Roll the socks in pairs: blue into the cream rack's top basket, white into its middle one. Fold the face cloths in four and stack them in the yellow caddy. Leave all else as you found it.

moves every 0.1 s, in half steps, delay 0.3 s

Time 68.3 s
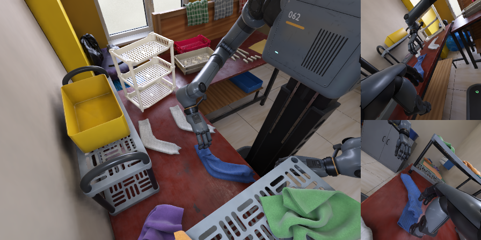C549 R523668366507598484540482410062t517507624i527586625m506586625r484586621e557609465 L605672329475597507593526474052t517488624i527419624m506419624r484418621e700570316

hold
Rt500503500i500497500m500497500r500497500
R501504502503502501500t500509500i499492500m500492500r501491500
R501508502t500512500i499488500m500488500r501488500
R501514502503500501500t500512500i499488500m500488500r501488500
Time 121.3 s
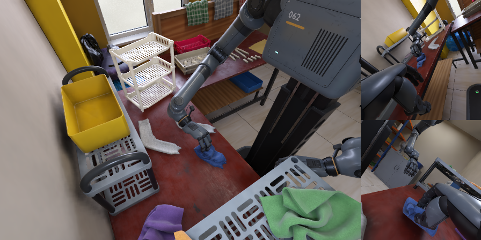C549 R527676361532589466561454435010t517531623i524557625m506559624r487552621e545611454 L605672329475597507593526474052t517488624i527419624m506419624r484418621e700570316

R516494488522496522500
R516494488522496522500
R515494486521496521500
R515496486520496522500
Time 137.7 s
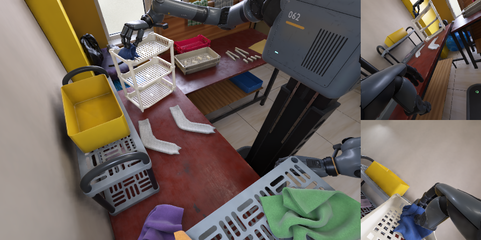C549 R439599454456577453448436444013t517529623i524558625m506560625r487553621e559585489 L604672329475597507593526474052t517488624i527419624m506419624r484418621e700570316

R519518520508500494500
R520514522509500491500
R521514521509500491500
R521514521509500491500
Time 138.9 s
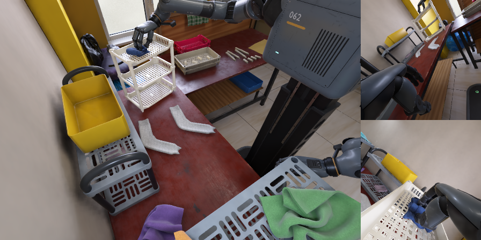C549 R450608465467588466440452436011t517533623i525560625m506561625r487554622e566579493 L605672329475597507593526474052t517488624i527419624m506419624r484418621e700570316

R500512504
R500506504r500498499
R502500504
R501494502
R504490504
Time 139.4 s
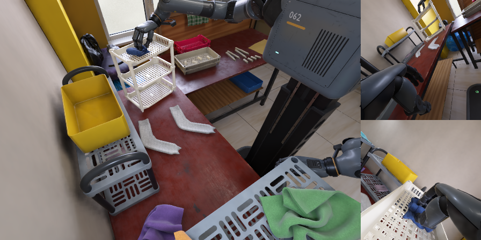C549 R450607466467588466440453436011t517533623i525560625m506562625r487554622e566579493 L605672329475597507593526474052t517488624i527419624m506419624r484418621e700570316

R508492507e507488505
R511496513502500499500m500498500e510488506
R512498514504500498500
R513500513t500502499i500497499
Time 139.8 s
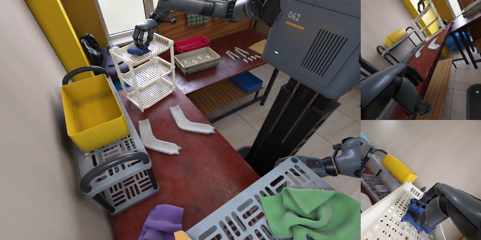C549 R451606467468588466440453436013t517530624i525559625m506560625r487553621e567578494 L604672329475597507593526474052t517488624i527419624m506419624r484418621e700570316

R513500513501500497500r500499500
R512500512501500497500
R509502509t500503500
R504502504502500499500
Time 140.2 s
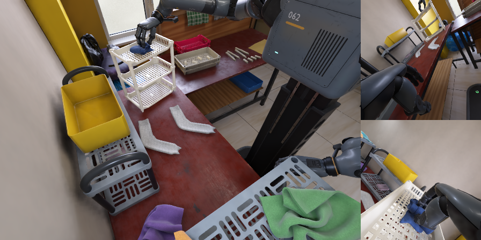C549 R454606470469589467439455435012t517530624i524558625m506559625r487553621e569577495 L604672329475597507593526474052t517488624i527419624m506419624r484418621e700570315

hold
hold
hold
R499496498r500499500
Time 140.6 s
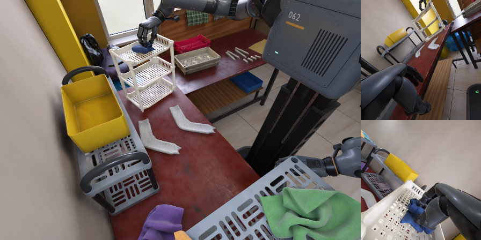C549 R455606471470590468439456434012t517530624i524558625m506559625r487552621e570576495 L605672329475597507593526474052t517488624i527419624m506419624r484418621e700570316

R499490498498500501500
R499484498496500502500
R499480498497500504500m500498499
R500482500497500504500
R500488500
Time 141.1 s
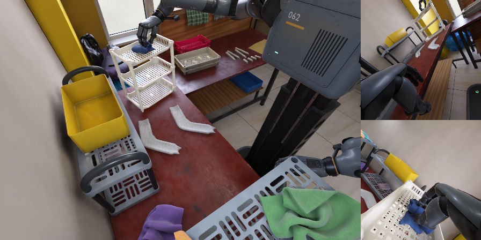C549 R455605471470590468439456435012t517530624i524558625m506559625r487552621e570576495 L604672329475597507593526474052t517488624i527419624m506419624r484418621e700570316

R500494500498500501500
hold
hold
R496486497496500502500
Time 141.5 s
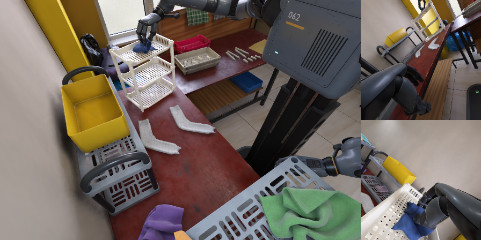C549 R455601471468588466440453435011t517530624i524558625m506559625r487552621e571576495 L605672329475597507593526474052t517488624i527419624m506419624r484418621e700570316

R493472495494500505500
R485460487489500510500
R477454480488500512500e485506496
R465458470488500512500e476502496
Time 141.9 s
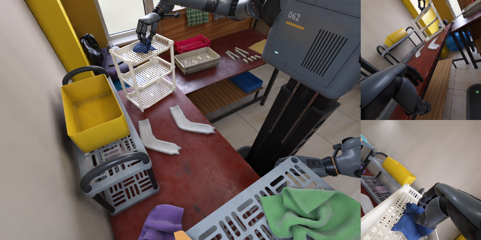C549 R455600471467588465440452436011t517530624i524558625m506559625r487552621e570577495 L604672329475597507593526474052t517488624i527419624m506419624r484418621e700570316

R458470460491500509500
R456478455492500506500
R455484453495500507500
R455490453495500507500
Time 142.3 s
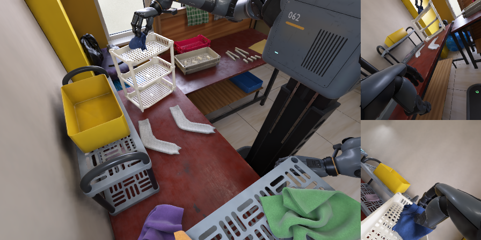C549 R449590465460581457445441441011t517530624i524558625m506559625r487552621e565578494 L605672329475597507593526474052t517488624i527419624m506419624r484418621e700570316

R455494453494500505500e461500488
R455498453494500505500e461498488
R454502451494502505500
R454504451496502506500
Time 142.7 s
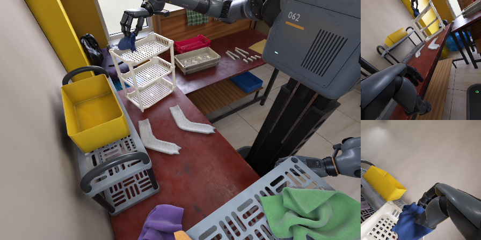C549 R440587456457578454447437443011t517530624i524558625m506559625r487552621e558579492 L604672329475597507593526474052t517488624i527419624m506419624r484418621e700570316

R454504451496500506500
R455508453496500504500
R457514454496502504500
R463528460
